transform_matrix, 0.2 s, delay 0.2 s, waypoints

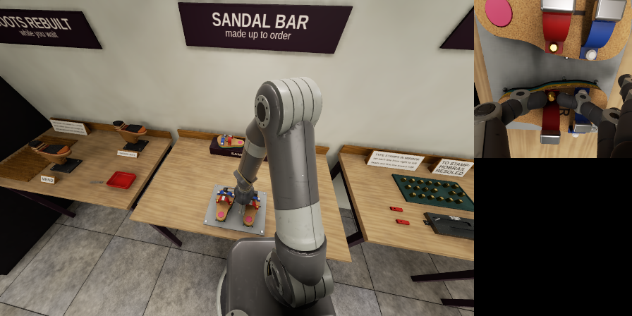R 390 116 878, 0 0 -100, 98 -18 0, 14, tips 0 -21 158, 30 107 170, 0 16 161, -30 107 170. Base. Camera 18 156 1702, 65 -1 -76, -1 -100 0
matrix: 0.183 0.983 0.002 0.390 0.983 -0.183 0.005 0.116 0.005 0.001 -1.000 0.878; gripper: 0.014; thumb: 0.000 -0.021 0.158; index: 0.030 0.107 0.170; middle: 0.000 0.016 0.161; ring: -0.030 0.107 0.170
base: 0.000 0.000 0.000

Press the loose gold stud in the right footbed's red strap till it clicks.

matrix: 0.192 0.981 0.004 0.390 0.981 -0.192 -0.001 0.116 0.000 0.004 -1.000 0.878; gripper: 0.015; index: 0.030 0.122 0.159; middle: 0.000 0.018 0.161; ring: -0.030 0.121 0.160
